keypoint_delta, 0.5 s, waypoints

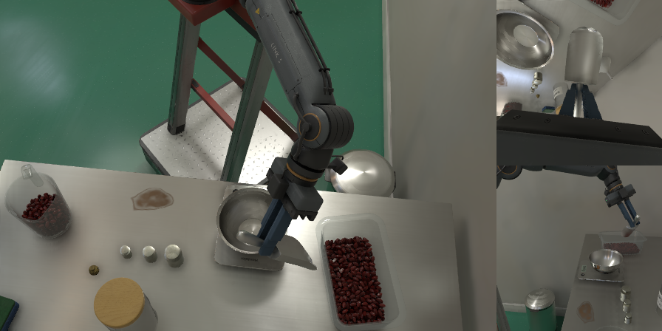R 18 951 374, -38 80 -47, 34 -35 -87, 16. Camera 1205, -1 86 50, 100 1 0

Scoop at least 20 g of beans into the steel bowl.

R585486491533467426539479466
